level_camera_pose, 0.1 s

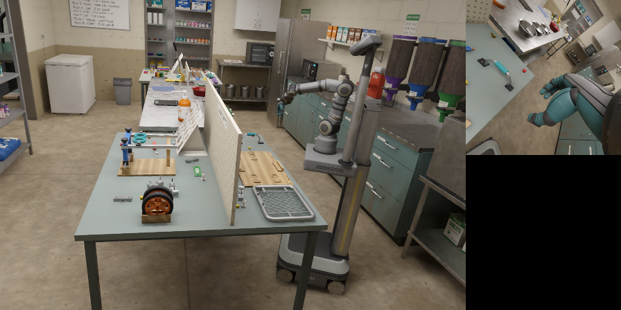R 357 581 2145, 0 100 1, -24 -1 97, 44, tips 13 11 104, 17 67 105, 3 67 105. Base. Camera 831, 3 38 92, 100 -8 0
R589645786500600501476499597044t500500500i500500500m500500500 B500500500

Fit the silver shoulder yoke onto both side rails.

R587647788500600501476499597039t500503500i500497500m500496500
